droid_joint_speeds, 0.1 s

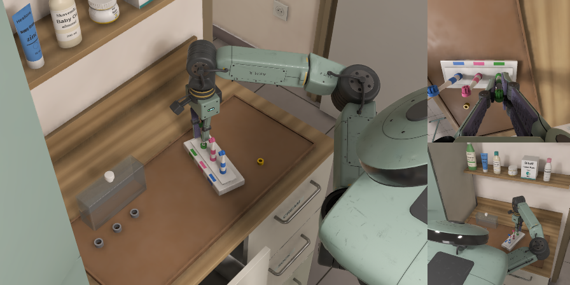R joints 63 110 -80 99 -69 97 -32, 708 -86 93, 0 0 -100, 95 -32 0, 10. Torso joints 618. Base. Camera -41 720 1260, 45 -51 -74, -75 -66 0

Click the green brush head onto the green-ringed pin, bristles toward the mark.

[0.00, -0.04, -0.05, 0.04, -0.05, -0.05, 0.02, 1.00, -0.001, 0.000, 0.000, 0.00]
